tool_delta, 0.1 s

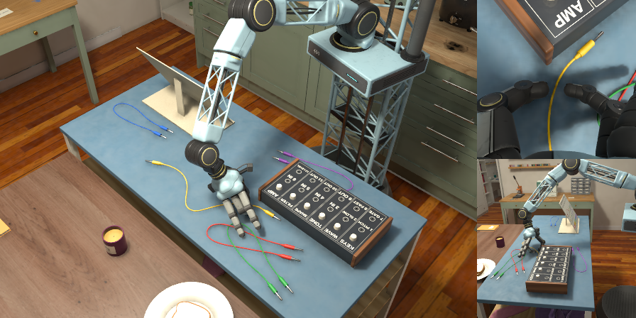R 28 1317 1114, 52 85 -1, 7 -6 -100, 22, tips 0 -24 158, 30 125 157, 0 22 160, -30 126 156. Base. Camera 1325, 0 70 71, 100 0 0

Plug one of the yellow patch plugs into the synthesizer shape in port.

R500500500501500501499t500500500i500500500m500500500r500501498 B500500500
